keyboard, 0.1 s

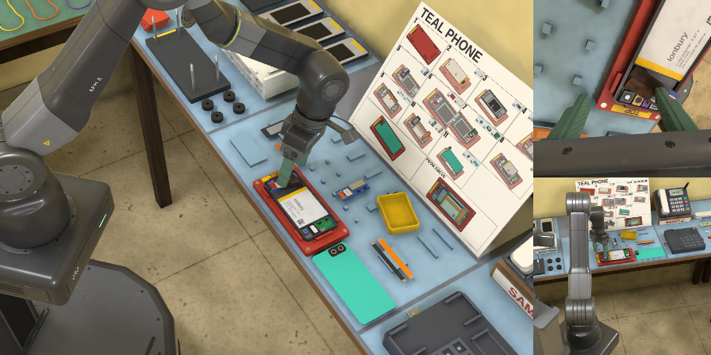R 54 1059 927, -23 96 -14, -46 -24 -85, 75. Base. Camera 1087, 0 76 65, 100 0 0

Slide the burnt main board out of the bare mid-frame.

> a1 l1 x1
